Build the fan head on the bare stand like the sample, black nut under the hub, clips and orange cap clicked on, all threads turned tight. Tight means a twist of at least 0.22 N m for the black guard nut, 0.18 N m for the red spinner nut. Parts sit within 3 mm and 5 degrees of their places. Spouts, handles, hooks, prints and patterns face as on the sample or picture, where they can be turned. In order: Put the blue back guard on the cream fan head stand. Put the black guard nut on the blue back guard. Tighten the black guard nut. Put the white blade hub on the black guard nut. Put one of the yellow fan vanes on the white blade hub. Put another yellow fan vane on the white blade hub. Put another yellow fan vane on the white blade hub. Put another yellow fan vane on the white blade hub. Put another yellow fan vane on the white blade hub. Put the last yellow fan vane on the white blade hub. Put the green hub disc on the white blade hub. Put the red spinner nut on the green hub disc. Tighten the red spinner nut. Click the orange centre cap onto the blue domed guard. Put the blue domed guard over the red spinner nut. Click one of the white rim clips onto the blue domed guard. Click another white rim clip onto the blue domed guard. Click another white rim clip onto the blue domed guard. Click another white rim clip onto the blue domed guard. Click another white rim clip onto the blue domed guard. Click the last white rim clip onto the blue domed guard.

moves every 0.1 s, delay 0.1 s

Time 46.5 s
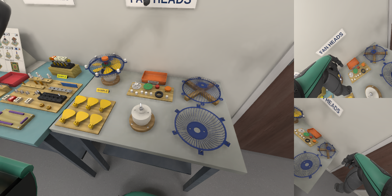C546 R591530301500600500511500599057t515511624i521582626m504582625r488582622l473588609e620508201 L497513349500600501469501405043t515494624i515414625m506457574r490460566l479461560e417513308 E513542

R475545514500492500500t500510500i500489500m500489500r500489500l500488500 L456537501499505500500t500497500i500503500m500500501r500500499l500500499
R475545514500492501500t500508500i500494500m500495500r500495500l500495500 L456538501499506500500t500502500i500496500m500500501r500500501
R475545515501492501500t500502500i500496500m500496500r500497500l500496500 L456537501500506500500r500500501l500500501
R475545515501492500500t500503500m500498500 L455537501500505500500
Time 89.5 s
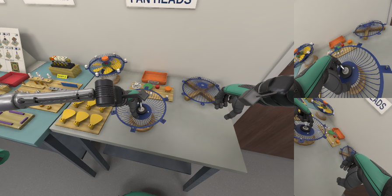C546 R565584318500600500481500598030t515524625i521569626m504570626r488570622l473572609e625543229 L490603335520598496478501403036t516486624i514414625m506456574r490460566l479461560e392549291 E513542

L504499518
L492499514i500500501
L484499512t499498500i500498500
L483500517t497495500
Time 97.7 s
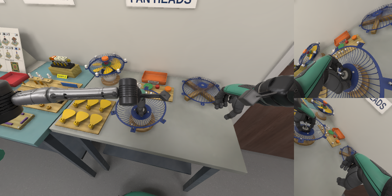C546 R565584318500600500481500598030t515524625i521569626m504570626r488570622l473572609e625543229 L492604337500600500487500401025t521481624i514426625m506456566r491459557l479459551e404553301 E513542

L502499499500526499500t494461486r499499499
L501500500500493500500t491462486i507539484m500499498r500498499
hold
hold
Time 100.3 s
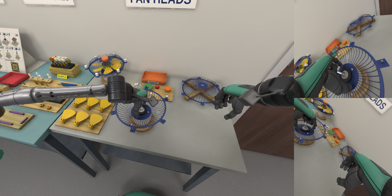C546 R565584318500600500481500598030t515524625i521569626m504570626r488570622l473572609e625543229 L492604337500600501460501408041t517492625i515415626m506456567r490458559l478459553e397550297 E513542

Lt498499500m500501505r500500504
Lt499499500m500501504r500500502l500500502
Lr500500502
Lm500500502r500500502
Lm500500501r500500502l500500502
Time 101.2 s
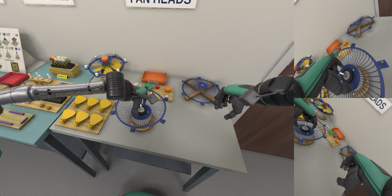C546 R565584318500600500481500598030t515524625i521569626m504570626r488570622l473572609e625543229 L491600337500600500459500409040t515491624i515415626m506456574r490460566l478460559e397549296 E513542

L498454513500497501500
L496458527500491501500
L495473541499487500500e513489513
L493493551499485499500
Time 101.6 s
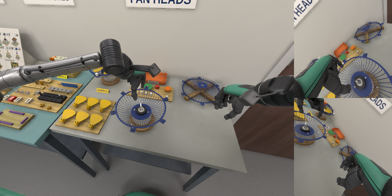C546 R565584318500600500481500598030t515524625i521569626m504570626r488570622l473572609e625543229 L490581346500600501467500406040t515491624i515415626m506456574r490460566l479461560e399543299 E513542

L492510555500484500500
L492522554501483500500
L492529551501484500500
L492532549501485500500
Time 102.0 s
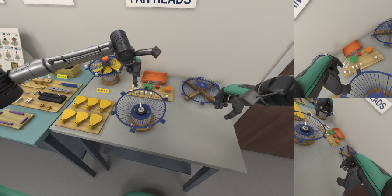C546 R565584318500600500481500598030t515524625i521569626m504570626r488570622l473572609e625543229 L487588372500600499493499400040t515491624i515415626m506456574r490460566l479461560e409545306 E513542

L493535547501485500500e526510511
L493538546502486500500e529510511
L493537543502487500500
L494536537501488500500
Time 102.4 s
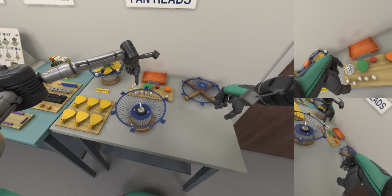C546 R565584318500600500481500598030t515524625i521569626m504570626r488570622l473572609e625543229 L484601390501600499512499401040t515491624i515415626m506456574r490460566l479461560e418548310 E513542

L496531528501491500500
L497524517502494501500
L498515509502497501500
L499507503
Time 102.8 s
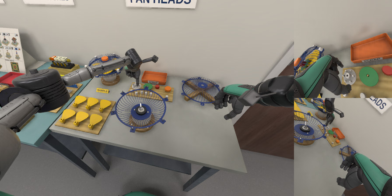C546 R565584318500600500481500598030t515524625i521569626m504570626r488570622l473572609e624543229 L482613400500600500524500403040t515491624i515415626m506456574r490460566l479461560e431553312 E513542

hold
hold
hold
hold
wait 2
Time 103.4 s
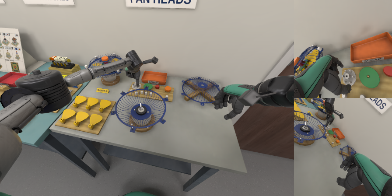C546 R565584318500600500481500598030t515524625i521569626m504570626r488570622l473572609e625543229 L482614401500600501524501403040t515491624i515415626m506456574r490460566l479461560e432554312 E513542

L500507500500499499500
L499514499
L499515499
L499512500
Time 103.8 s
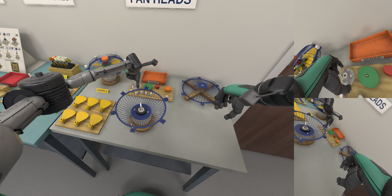C546 R565584318500600500481500598030t515524625i521569626m504570626r488570622l473572609e625543229 L482619400501600500525500403040t515491624i515415626m506456574r490460566l479461560e432556312 E513542

L500506500
hold
hold
L499500499500499500500
hold
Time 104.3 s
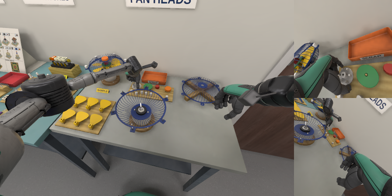C546 R565584318500600500481500598030t515524625i521569626m504570626r488570622l473572609e625543229 L482620401501600501525500403040t515491624i515415626m506456574r490460566l479461560e433557312 E513542

hold
L500500499500500501500
hold
L500499500
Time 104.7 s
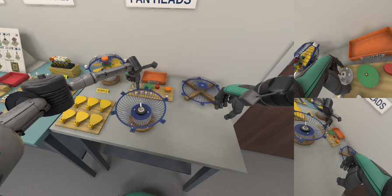C546 R565584318500600500481500598030t515524625i521569626m504570626r488570622l473572609e625543229 L482621400500600500526500403040t515491624i515415626m506456574r490460566l479461560e433557312 E513542

Lt500498500i500502500
Lt500496500i500504500
Lt500496500i500504500
Lt500496500i500505500
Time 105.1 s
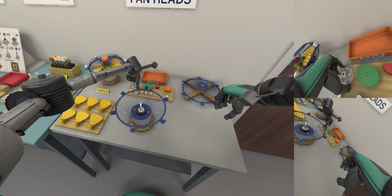C546 R565584318500600500481500598030t515524625i521569626m504570626r488570622l473572609e625543229 L482620400500600501526500403036t515489624i515418626m506456574r490460566l479461560e433557312 E513542

Lt500497500i500505500
Lt500497500i500505500
Lt500496500i500505500
Lt500498500i500503500
Lt501491499i501509499m500500498r500500498l500499498
Lt501485498i502516497m500500497r500500497l501500497
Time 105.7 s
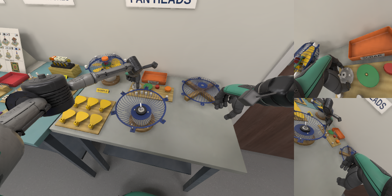C546 R565584318500600500481500598030t515524625i521569626m504570626r488570622l473572609e625543229 L482620400500600501526500403031t515486625i515423626m506457574r490460566l479461560e433557312 E513542

Lt501483497i502517496m500500497r500500497l501500497
Lt501481497i502519496m500500497r500500497l501500497
Lm500500497r500500497
Lm500500497r500500497l500500498
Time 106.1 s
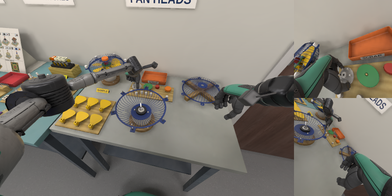C546 R565584318500600500481500598030t515524625i521569626m504570626r488570622l473572609e625543229 L482620400500600501526500403029t515485624i516425625m506456570r490460562l479461556e433557312 E513542

Lm500500497r500500497l500500498
L500498500
L500491499m500500497r500499497l500499498
L500481497500501500500
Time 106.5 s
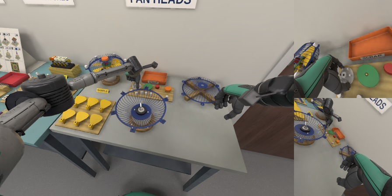C546 R565584318500600500481500598030t515524625i521569626m504570626r488570622l473572609e625543229 L482620400500600500526500403029t515485624i516425625m506456567r491460559l479461554e433557312 E513542

L501469489500504500500m500500497l500499498e481486500
L503460480500509500500m500499498r499499499l500499499e472483498
L505458468500515500500e464484493
L507459458500519500500e461486489
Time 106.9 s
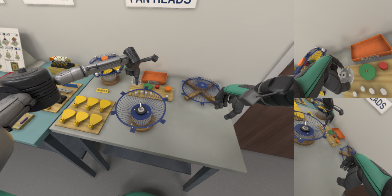C546 R565584318500600500481500598030t515524625i521569626m504570626r488570622l473572609e624543229 L483606394500600501516501401029t515485624i516425625m506456563r490459557l479459552e425551311 E513542

L508462452500522500500t502481497r500499499l500499499e462487486
L508467449499524500500e466488485
L509471447499525500500e469488484
L509475444499525500500e472489483
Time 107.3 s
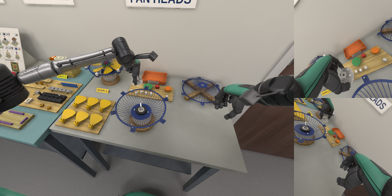C546 R565584318500600500481500598030t515524625i521569626m504570626r488570622l473572609e625543229 L486590373500600502483502401029t515485625i516425625m506455563r490458556l478458551e409546306 E513542

L509479442499526500500
L510484442498527500500
L509493446498526500500
L508502453499522500500
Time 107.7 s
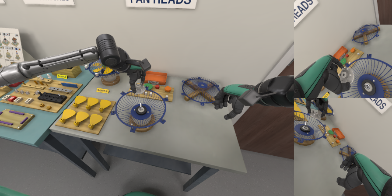C546 R565584318500600500481500598030t515524625i521569626m504570626r488570622l473572609e625543229 L490582349500600502448502415029t515485625i516425625m506455563r490458556l478458551e398542298 E513542

L506510468499515500500
L503514483499508500500
L501510493
L500504498499501500500
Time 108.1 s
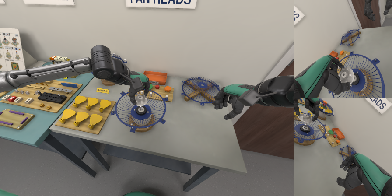C546 R565584318500600500481500598030t515524625i521569626m504570626r488570622l473572609e625543229 L492586337500600502432501426029t515485625i516425625m506455563r490458556l478458551e393543294 E513542

hold
hold
hold
L501502501
L501504502
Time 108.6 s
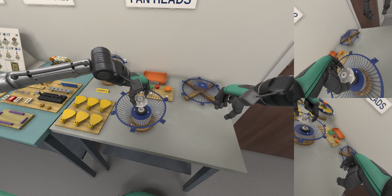C546 R565584318500600500481500598030t515524625i521569626m504570626r488570622l473572609e625543229 L492587337500600501432501427029t515485625i516425625m506455563r490458556l478458551e393543294 E513542

L501505502500500501500
L500505501
L500505500
L500505500
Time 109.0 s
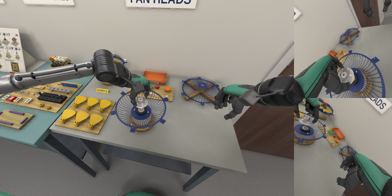C546 R565584318500600500481500598030t515524625i521569626m504570626r488570622l473572609e625543229 L492589337499600501432500427029t515485625i516425625m506455563r490458556l478458551e394544294 E513542

L500505500
L500505500
L500505500
L500506500
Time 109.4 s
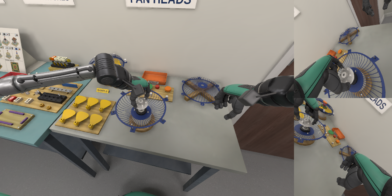C546 R565584318500600500481500598030t515524625i521569626m504570626r488570622l473572609e625543229 L492592338499600501432500427029t515485625i516425625m506455563r490458556l478458551e394545294 E513542

L500506500
L500506499
L500505499
L500505500
